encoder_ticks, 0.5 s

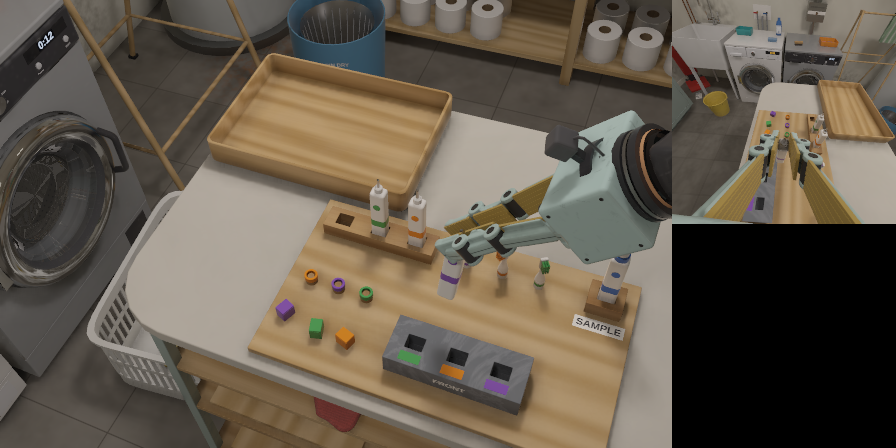R joints -21 22 132 44 -22 157, 758 188 1125, 70 -1 -72, -5 -100 -3, 19. Torso joints 159. Camera 629 723 1839, 30 -55 -78, -91 -40 -8
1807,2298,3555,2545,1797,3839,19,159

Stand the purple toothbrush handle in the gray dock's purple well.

1727,2313,3610,2599,1774,3835,11,159
